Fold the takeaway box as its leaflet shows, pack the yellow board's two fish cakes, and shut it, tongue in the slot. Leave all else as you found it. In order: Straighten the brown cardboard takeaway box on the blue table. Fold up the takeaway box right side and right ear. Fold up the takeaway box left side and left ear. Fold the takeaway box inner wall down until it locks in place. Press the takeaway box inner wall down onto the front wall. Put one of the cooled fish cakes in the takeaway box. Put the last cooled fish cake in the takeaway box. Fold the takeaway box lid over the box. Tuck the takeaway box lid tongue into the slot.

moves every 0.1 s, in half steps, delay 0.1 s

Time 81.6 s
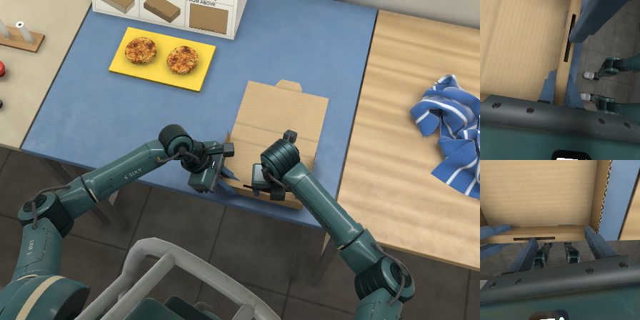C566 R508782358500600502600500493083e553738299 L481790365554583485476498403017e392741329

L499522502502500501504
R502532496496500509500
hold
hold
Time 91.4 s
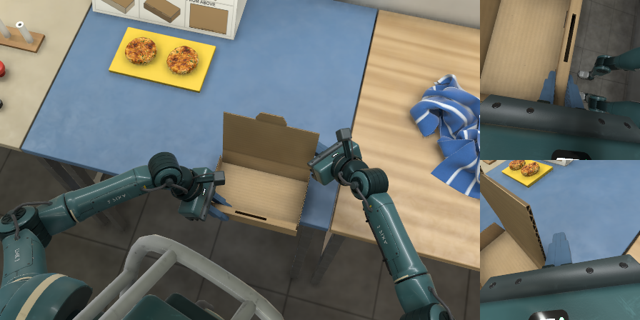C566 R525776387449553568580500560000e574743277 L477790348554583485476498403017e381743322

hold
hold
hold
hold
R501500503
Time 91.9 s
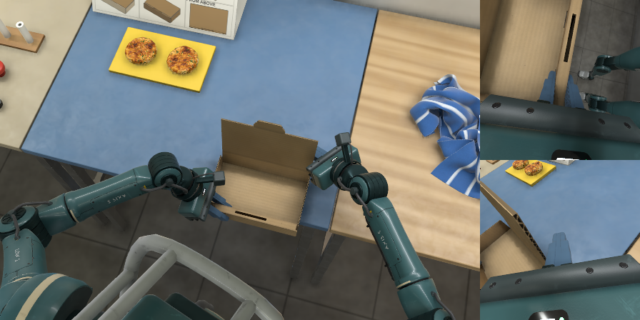C566 R525776386449553568580500560000e574743277 L477790348554583485476498403017e381743322

hold
hold
hold
R506500514
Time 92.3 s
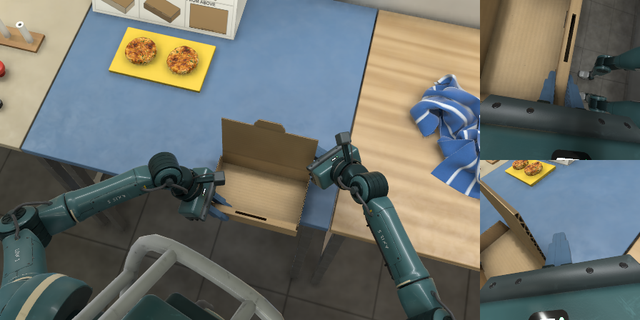C566 R525776386449553568580500560000e574743277 L477790348554583485476498403017e381743322

R515500529
R528502538
R544504542501500498500
R555504529 L500502504
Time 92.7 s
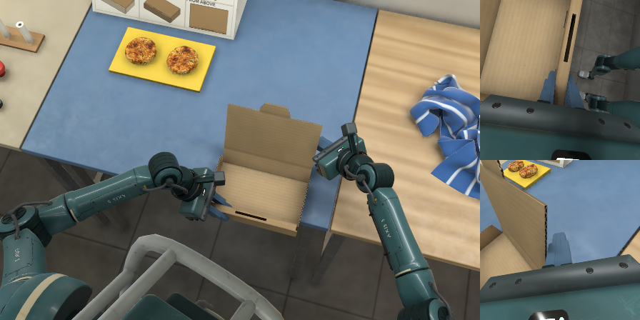C566 R532776394449553568580500560000e571742283 L477790348554583485475498403017e381743322

R564498509500500500540 L503502513
R569484474497494496540 L507500530
R568468444495488493540 L513500546
R554464422492486494539 L516500554
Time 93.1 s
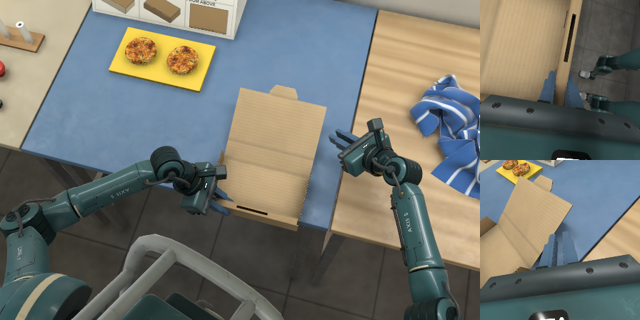C566 R545773389447556564577499564020e577738279 L478790355554583485475498403017e385742325

R539464408492486494500 L515500556
R525468399494488495500e552480421 L510500547
R518470395495488496500 L507500535502500501527
R512474394495490497500 L505500518
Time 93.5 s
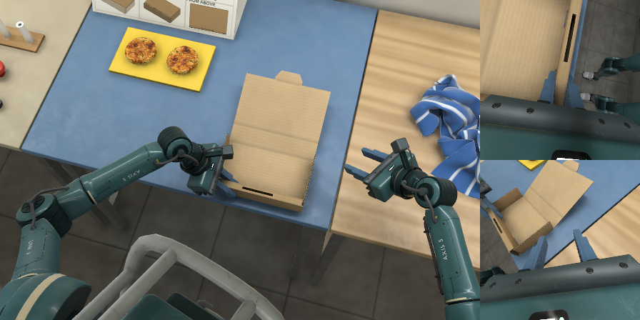C566 R552764365444561556570499571050e589733262 L481790365554583485475498403022e391741329

R505474394495490497500
R498476394495490497500
R497476392495492497500
R496478394496492498500
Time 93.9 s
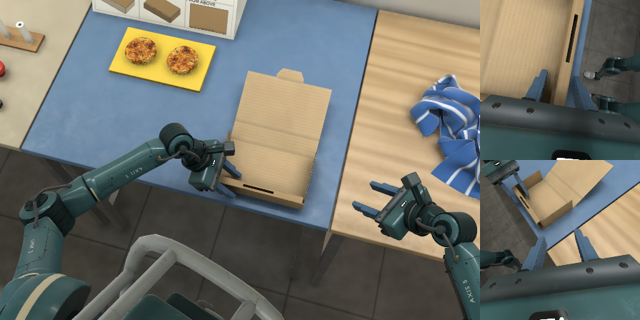C566 R553759344443564551566499575050e598722242 L481790366554583485475499403044e392741329

R494478395496492498500
R491480395496494498500
R489482403496494498500
R493488428
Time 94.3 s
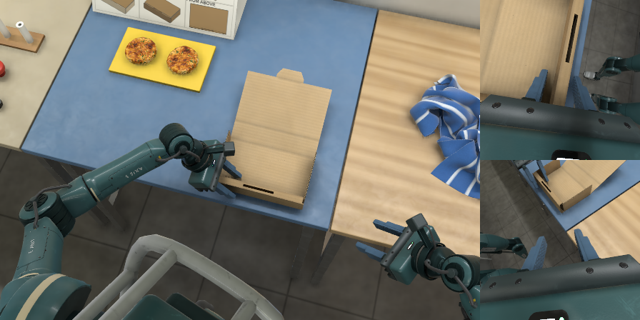C566 R551754320442567547562499578050e601696226 L481790366554583485475499403044e392741329

R495494455497498501500 L500500500
R499496479
hold
hold
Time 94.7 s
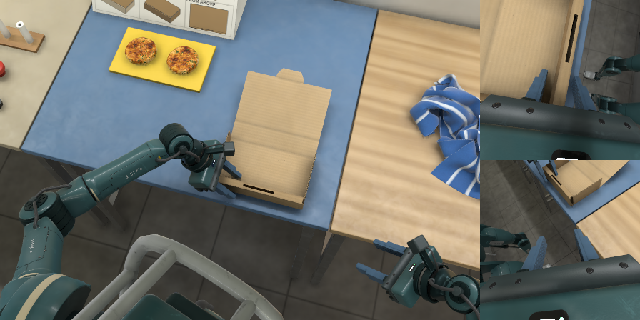C566 R551753316441567546562500579050e600686224 L481790366554583485475499403044e392741329

hold
L497480501
L496460500500498500540
L495448502499494502540
L496446505499490502540
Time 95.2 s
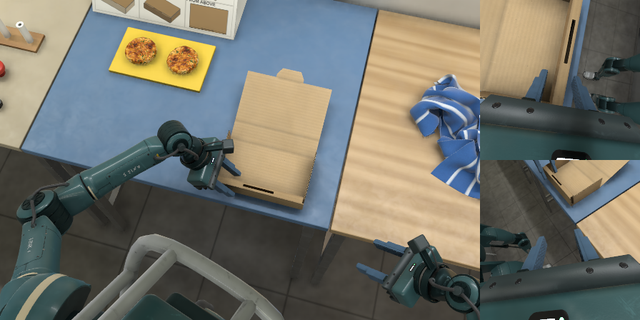C566 R551753316441567546562500579050e600686224 L480784366554583486477498403051e390739330

L496456509499474502540
L492472512498458504540
R498500499 L489480517497452505532
L487482522497450505500
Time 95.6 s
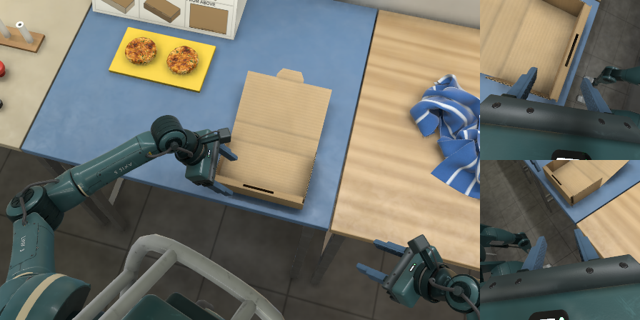C566 R551753316441567546562500579050e600686224 L478775368553585500505497400092e386736330

L482482527497450505500
L476484531497452505500
L473486536497452505500
L469488540497450505500
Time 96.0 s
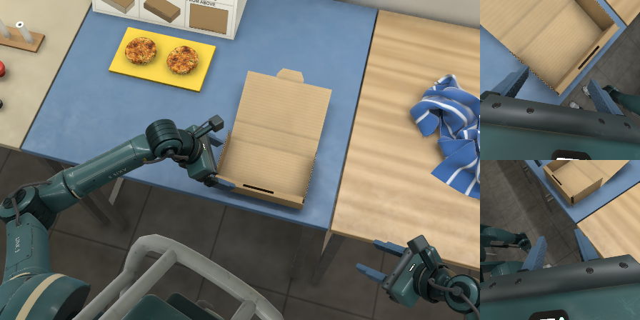C566 R551753316441567546562500579050e600686224 L474772374547587516537496407106e384735330

L465490545497450505500
L461490548497450505500
L458492553497452505500
L454496558497452505500
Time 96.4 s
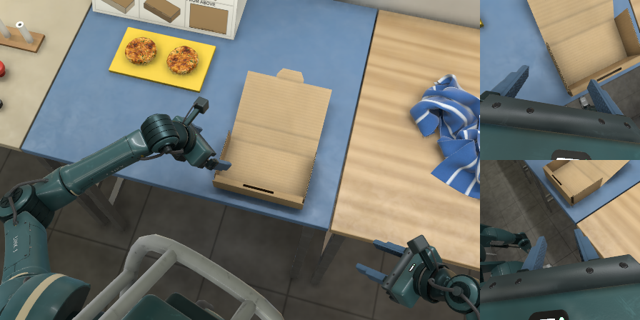C566 R551753316441567546562500579050e600686224 L466770384535589530569497428106e384734331

L450496560497452505500
L454496558499456506500
L463498544500468504500
L475500528499480502500
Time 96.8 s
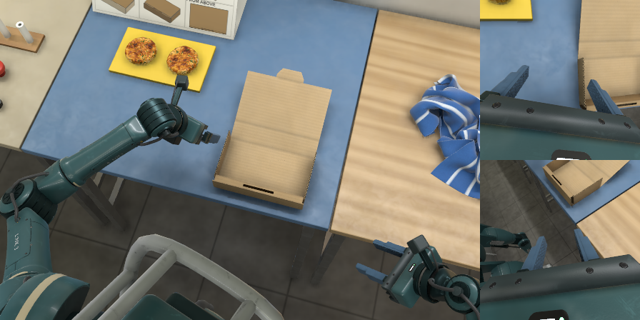C566 R551753316441567546562500579050e600686224 L456769397519590538590499456106e386732333

L488498514
hold
hold
hold
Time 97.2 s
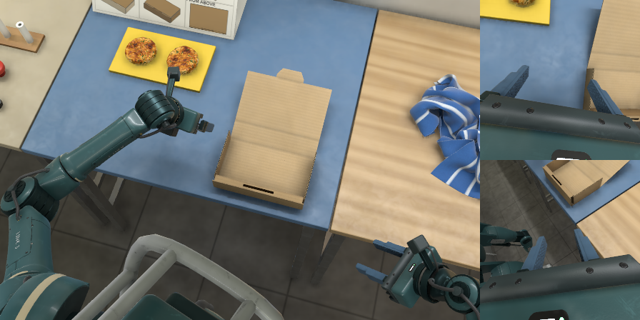C566 R551753316441567546562500579050e600686224 L453769400517591539592499461106e386732333

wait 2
B502503499
B507508497
B513515494
B518521492
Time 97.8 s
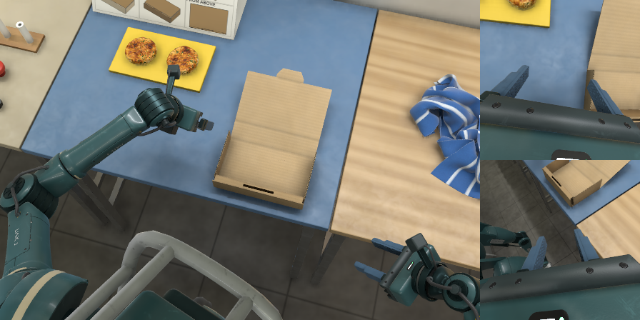C566 R549753318442567547562500578050e597686226 L453768403517591539592500460106e385732338

B522526491
R500500500 B525529490
B528532488
B529533487
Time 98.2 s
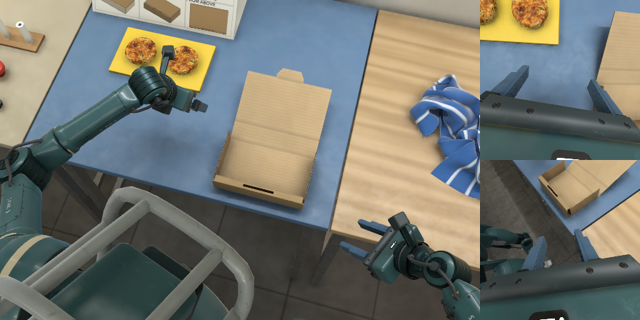C566 R542753330443567548565500576050e587686236 L448769418518591538590500457106e378732354

B529534487
B528533488
B527531489
B525528490
